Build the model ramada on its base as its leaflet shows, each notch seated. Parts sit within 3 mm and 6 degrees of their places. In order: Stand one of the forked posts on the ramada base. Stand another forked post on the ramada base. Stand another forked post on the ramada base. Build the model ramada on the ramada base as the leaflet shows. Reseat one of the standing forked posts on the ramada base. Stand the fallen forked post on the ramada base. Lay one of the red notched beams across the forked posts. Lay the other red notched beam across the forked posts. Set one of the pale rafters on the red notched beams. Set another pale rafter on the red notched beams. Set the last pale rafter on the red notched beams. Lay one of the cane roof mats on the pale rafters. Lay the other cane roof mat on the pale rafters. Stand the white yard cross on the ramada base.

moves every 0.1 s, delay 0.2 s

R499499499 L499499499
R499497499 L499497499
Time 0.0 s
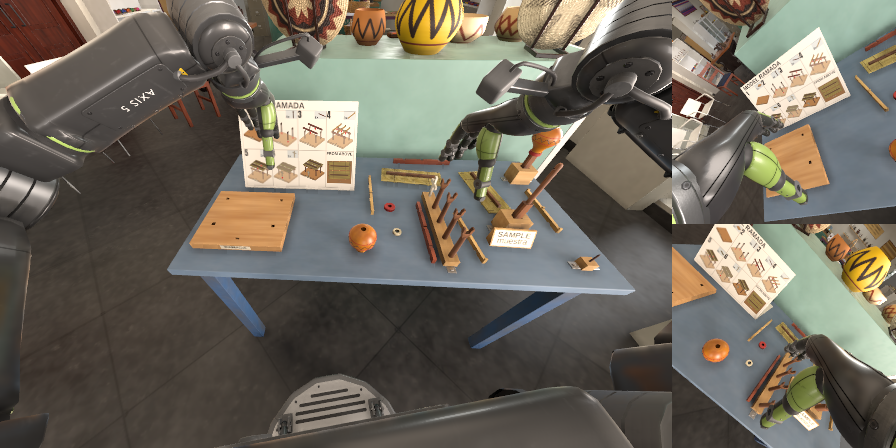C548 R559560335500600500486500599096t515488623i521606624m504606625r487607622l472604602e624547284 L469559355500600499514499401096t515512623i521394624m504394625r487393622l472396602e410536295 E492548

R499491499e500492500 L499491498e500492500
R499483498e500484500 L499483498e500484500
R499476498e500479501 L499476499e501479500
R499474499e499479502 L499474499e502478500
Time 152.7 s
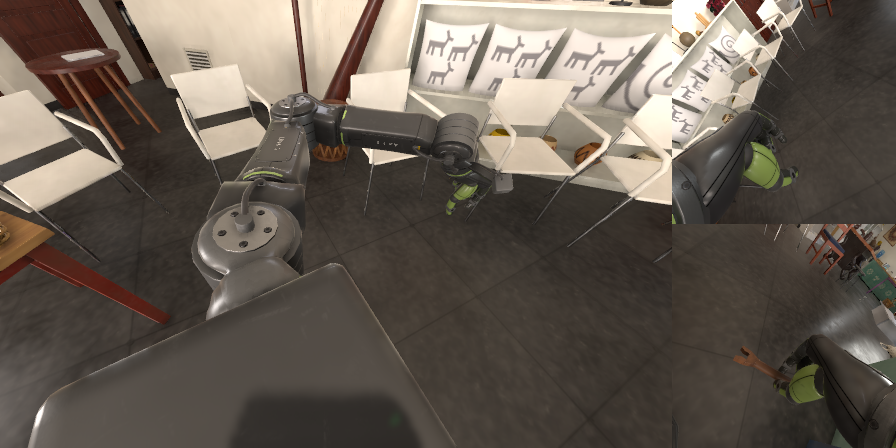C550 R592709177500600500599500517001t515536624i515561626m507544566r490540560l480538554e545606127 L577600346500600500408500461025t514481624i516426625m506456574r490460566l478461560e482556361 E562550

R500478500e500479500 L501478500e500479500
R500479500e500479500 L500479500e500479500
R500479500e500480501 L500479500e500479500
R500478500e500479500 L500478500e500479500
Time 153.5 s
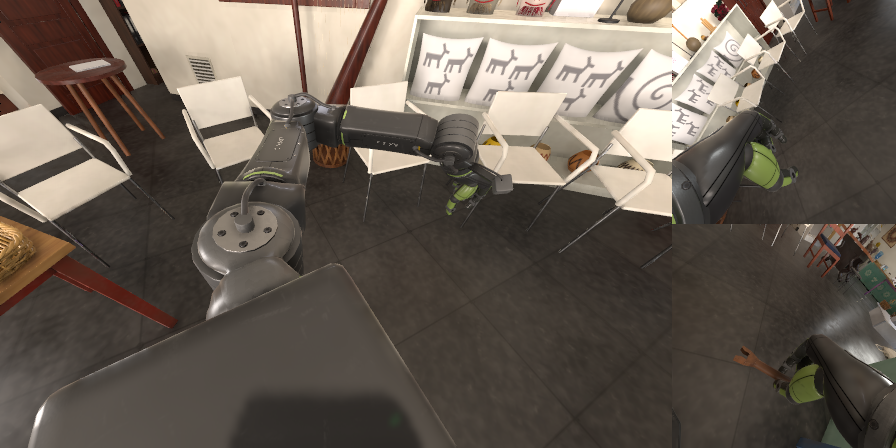C550 R592709177500600500599500517001t515536624i515561626m507544566r490540560l480538554e545606127 L577600346500600500408500461025t514481624i516426625m506456574r490460566l478461560e482556361 E562550

R500490500e499490502 L500491500e500489500
R500494500 L500494500e500496500
Le501497500
hold
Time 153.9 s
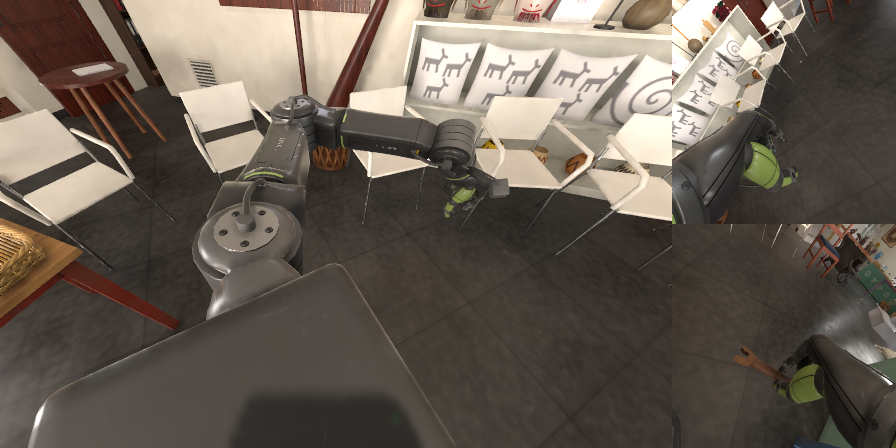C550 R592711177500600500599500517001t515536624i515561626m507544566r490540560l480538554e545606128 L577602346500600500408500461025t514481624i516426625m506456574r490460566l478461560e482556361 E562550

hold
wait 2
R500498500 L500498500
R500493500e500493500 L500493500e500495500
R500485500e500485501 L499485499e500486500
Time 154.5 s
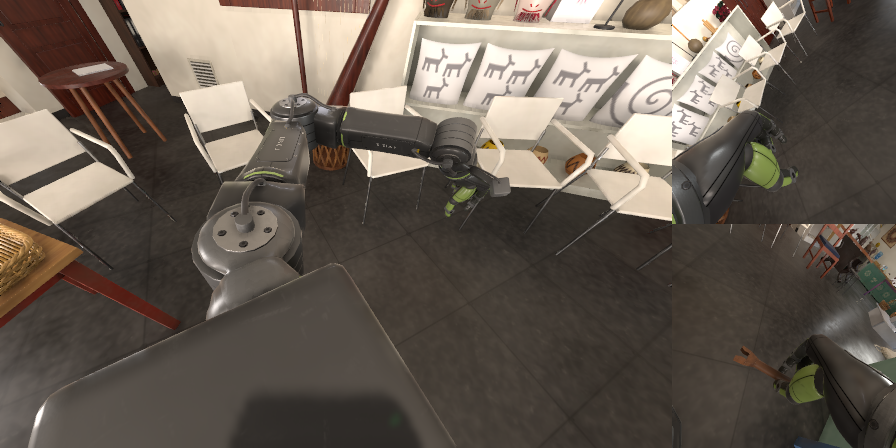C550 R592711177500600500599500517001t515536624i515561626m507544566r490540560l480538554e545606128 L577602346500600500408500461025t514481624i516426625m506456574r490460566l478461560e482555361 E562550

R500479500e500479501 L499479499e500480500
R500479500e499480501 L500479500e500479500
R500484500e499484500 L500484500e500484500
R499492500 L500492500e500493500
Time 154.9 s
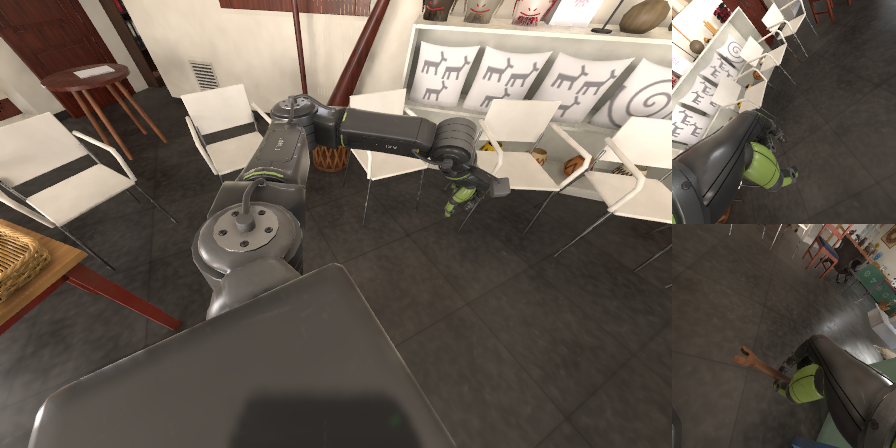C550 R592711177500600500599500517001t515536624i515561626m507544566r490540560l480538554e545606128 L577602346500600500408500461025t514481624i516426625m506456574r490460566l478461560e482556361 E562550

hold
hold
hold
hold
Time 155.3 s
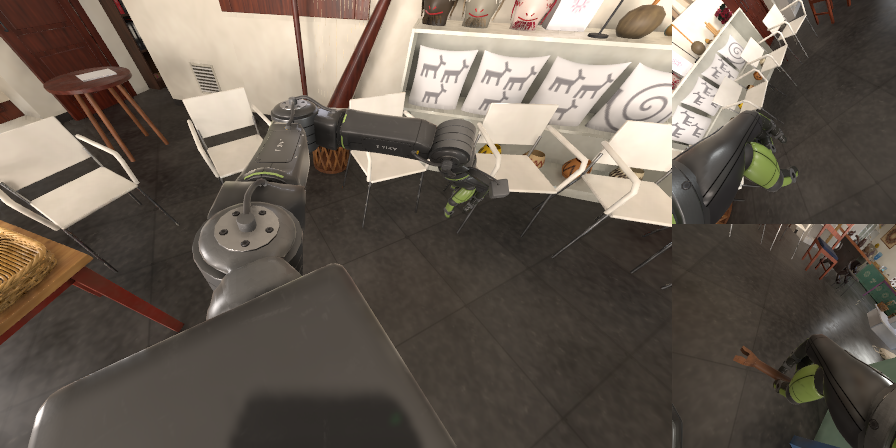C550 R592711177500600500599500517001t515536624i515561626m507544566r490540560l480538554e544606128 L577602346500600500408500461025t514481624i516426625m506456574r490460566l478461560e482556361 E562550

R503494503501500500500
R507489508502500501500
R512484513502500501500
R516480517503500501500
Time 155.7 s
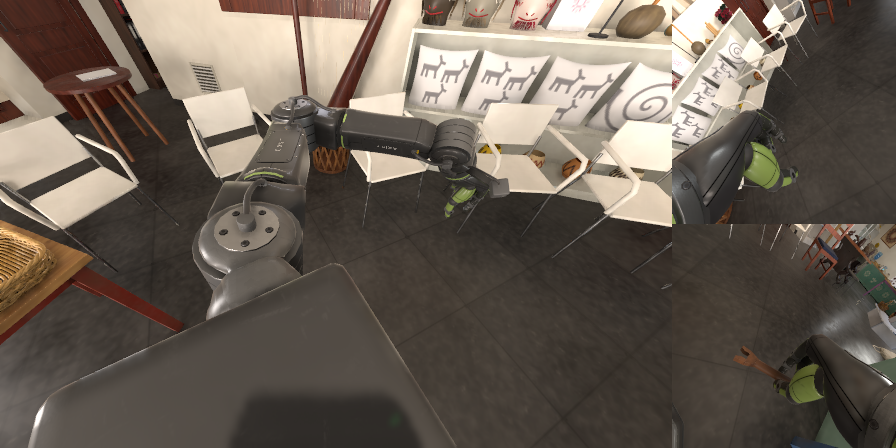C550 R593710178499600501599500517001t515536624i515561626m507544566r490540560l480538554e545606128 L577602346500600500408500461025t514481624i516426625m506456574r490460566l478461560e482556361 E562550

R519475522504500502500
R523470526505500502500
R524468527506500502500
R523469527506500503500
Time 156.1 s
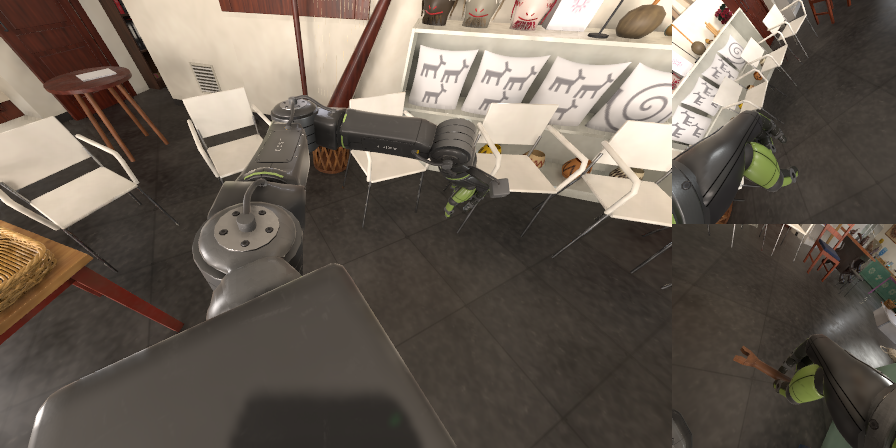C550 R599702186497600505599502517001t515536624i515561626m507544566r490540560l480538554e551603127 L577602346500600500408500461025t514481624i516426625m506456574r490460566l478461560e482556361 E562550

R524469527505500503500
R524468527505500502500e524492505
R523468527505500502500
R523468527506500502500
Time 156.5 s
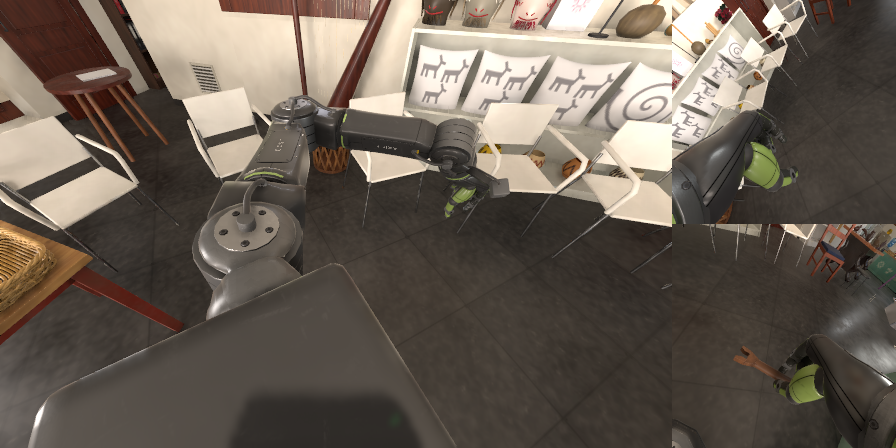C550 R611687200493599514598504517001t515536624i515561626m507544566r490540560l480538554e561600129 L577602346500600500408500461025t514481624i516426625m506456574r490460566l478461560e482556361 E562550

R524468527506499502500
R523468527506499502500
R522468527505500502500
R521467528505500502500
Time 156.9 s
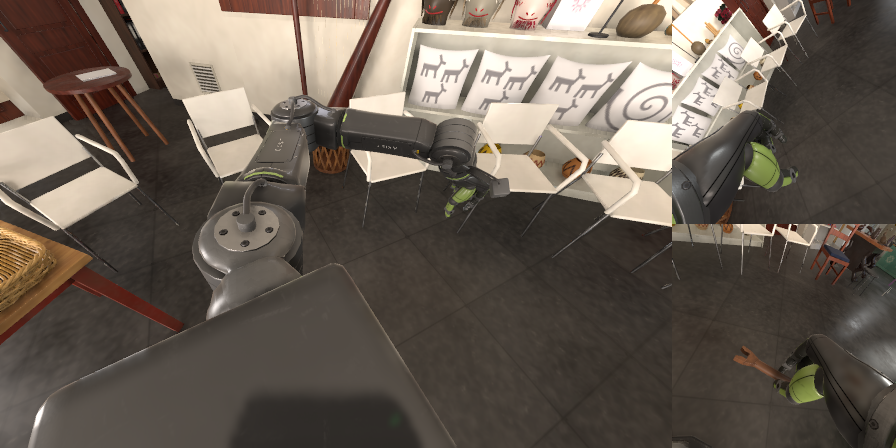C550 R621673212490597522598506518001t515536624i515561626m507544566r490540560l480538554e570597132 L577602346500600500408500461025t514481624i516426625m506456574r490460566l478461560e482556361 E562550

R517466529505500502500
R513465529506500502500
R508464530506500502500
R503464530505500502500
